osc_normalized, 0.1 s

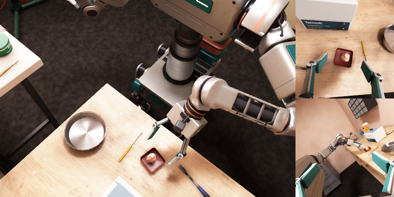R 375 -240 1183, 21 97 -7, 89 -22 -40, 144. L 601 259 965, 56 -12 -82, -21 -98 0, 100. Camera 842 351 1744, -40 -28 -87, -63 77 5

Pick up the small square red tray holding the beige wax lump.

[0.000, 0.000, 0.000, 0.000, 0.000, 0.000, -1.00, 0.018, -0.004, -0.038, 0.000, 0.000, 0.000, -0.39]
